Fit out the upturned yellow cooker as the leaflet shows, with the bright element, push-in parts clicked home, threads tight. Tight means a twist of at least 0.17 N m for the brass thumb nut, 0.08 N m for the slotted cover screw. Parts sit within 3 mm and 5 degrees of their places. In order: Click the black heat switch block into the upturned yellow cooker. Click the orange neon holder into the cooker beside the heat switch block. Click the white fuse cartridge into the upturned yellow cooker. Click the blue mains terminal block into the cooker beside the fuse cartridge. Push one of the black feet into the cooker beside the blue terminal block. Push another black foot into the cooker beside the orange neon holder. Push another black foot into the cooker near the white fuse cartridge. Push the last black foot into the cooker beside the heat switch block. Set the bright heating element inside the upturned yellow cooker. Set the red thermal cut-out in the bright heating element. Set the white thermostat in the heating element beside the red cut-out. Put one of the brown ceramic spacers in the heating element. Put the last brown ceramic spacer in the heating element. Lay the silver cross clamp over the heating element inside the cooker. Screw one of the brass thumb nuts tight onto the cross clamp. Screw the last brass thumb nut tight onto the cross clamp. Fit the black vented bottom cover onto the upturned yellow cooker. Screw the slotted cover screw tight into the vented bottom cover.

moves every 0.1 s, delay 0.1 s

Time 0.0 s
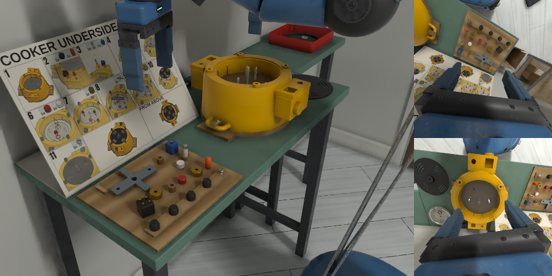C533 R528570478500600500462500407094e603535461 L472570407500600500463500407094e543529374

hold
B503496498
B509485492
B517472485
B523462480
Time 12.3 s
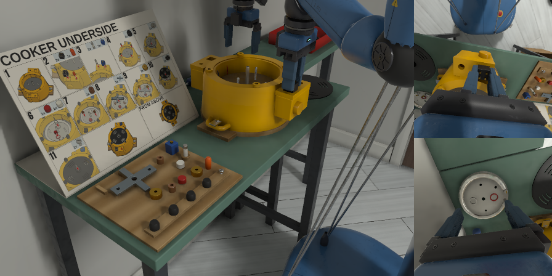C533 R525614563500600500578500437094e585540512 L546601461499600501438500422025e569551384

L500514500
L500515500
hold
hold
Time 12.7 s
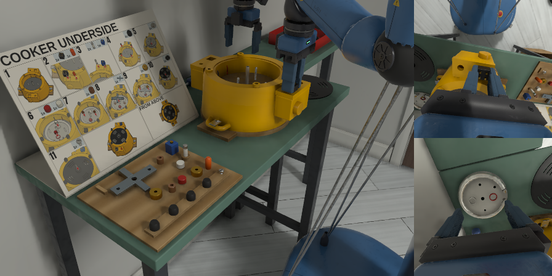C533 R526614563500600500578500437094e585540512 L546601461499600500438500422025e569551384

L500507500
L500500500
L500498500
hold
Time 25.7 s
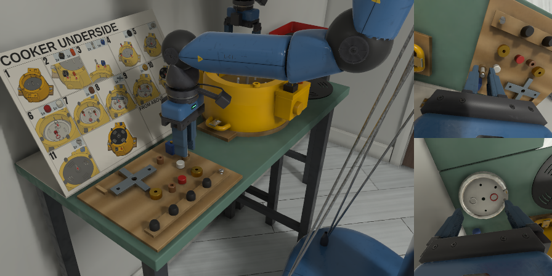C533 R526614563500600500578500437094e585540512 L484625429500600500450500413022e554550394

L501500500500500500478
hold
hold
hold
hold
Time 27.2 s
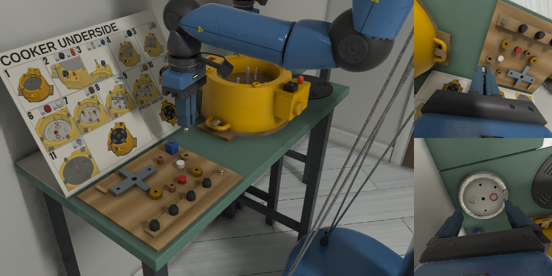C533 R526614563500600500578500437094e585540512 L486607440500600500445500416008e553549397

L505477548500507500500
L505478548500507500500
L505477549501508500500
L505477548501508500500
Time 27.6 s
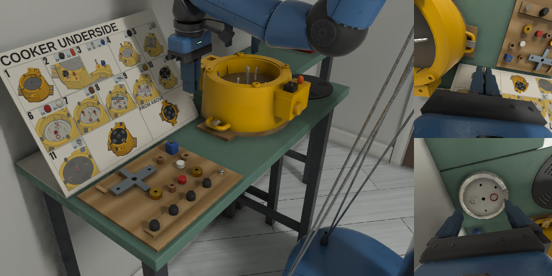C533 R526615563500600500578500437094e585540512 L488596464499600500435499424008e547546408

L506478548500508499500
L506483550500508499500
L506488551501508500500
L505494551501508500500
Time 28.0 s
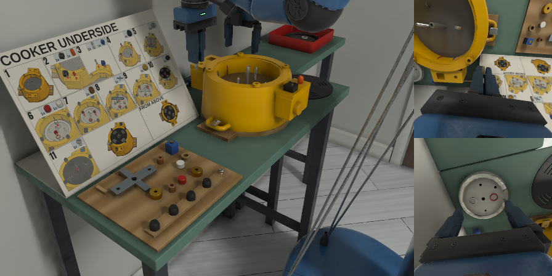C533 R526614563500600500578500437094e585540512 L491590484500600500427500432008e541539422

L505499549500507500500
L505506538500505500500
L503512525501503500500
L501513511501502500500
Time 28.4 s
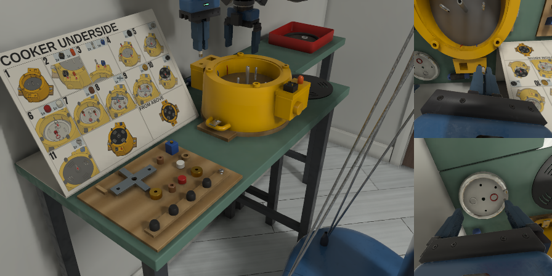C533 R526615563500600500578500437094e585540512 L493592501500600499422500438008e537531435

L500510502
hold
L500501499
L500500500
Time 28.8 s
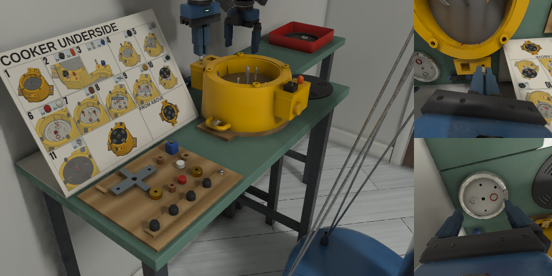C533 R526614563500600500578500437094e585540512 L493595502500600500421500439008e537531435

hold
L500500500
L500503500500500501500
L500506500
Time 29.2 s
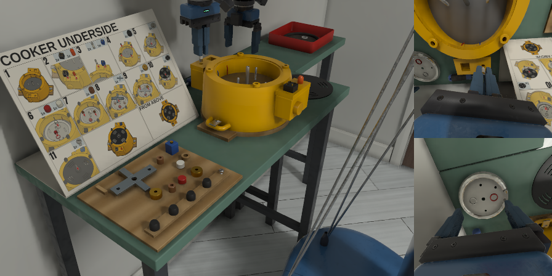C533 R526615563500600500578500437094e585540512 L493596502500600500421500439008e537531436

L500507500
L500506500
L500504500
hold
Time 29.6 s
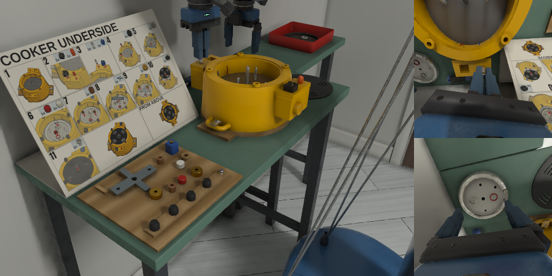C533 R526614563500600500578500437094e585540512 L493598502499600500421499439009e537530436

hold
L500506500
L500508500
hold
hold
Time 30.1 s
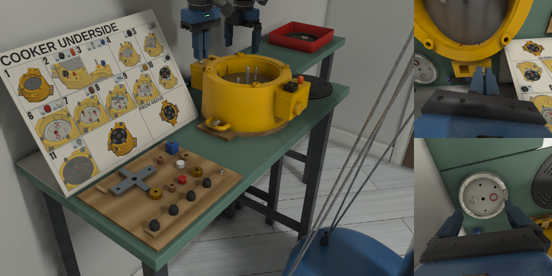C533 R526614563500600500578500437094e585540512 L493598502499600500421499439009e536530436

hold
L500510500
L500514500
L500517500
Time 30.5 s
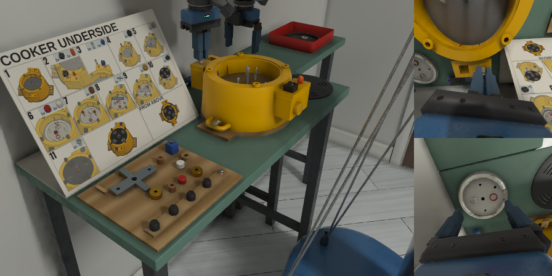C533 R526614563500600500578500437094e585540512 L493599502499600500421499439009e536530436

L500519499
L500520499
hold
hold
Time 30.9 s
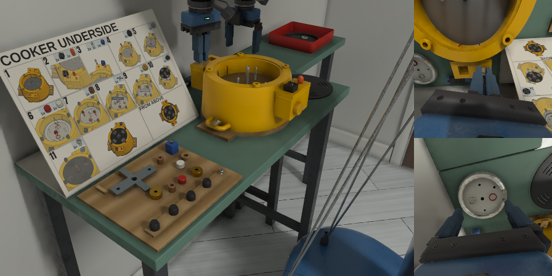C533 R526614563500600500578500437094e585540512 L492600502499600500421499439009e536529437

hold
L500507499
L500500499
L501498499
hold
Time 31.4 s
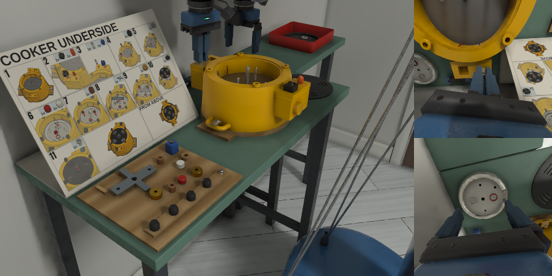C533 R525615563500600500578500437094e585541512 L492600502499600500421499439009e537531436

hold
hold
L500499500
L500499500499500500510
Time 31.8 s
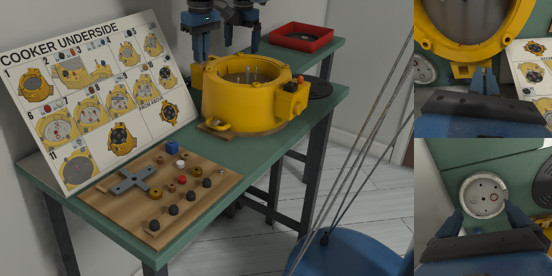C533 R526614563500600500578500437094e585541512 L492600502499600500421499439009e537530436

hold
hold
hold
L500500500
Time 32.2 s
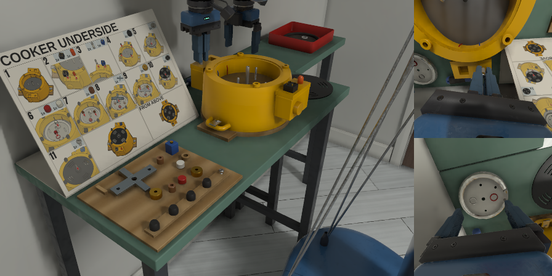C533 R526614563500600500578500437094e585540512 L492600502499600499421499439019e537530436

hold
L500498500
L500489499
L500480496
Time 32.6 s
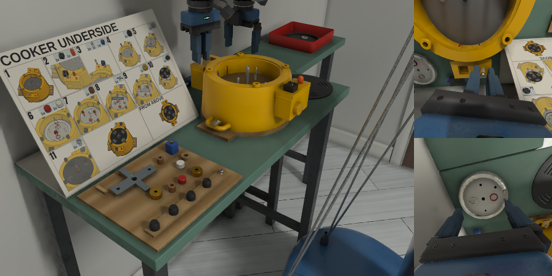C533 R526615563500600500578500437094e585540512 L492599502499600499421499439019e537530436

L496481481500499500500
L492489465500497500504
L490500455500496499500
L488508453500497499507
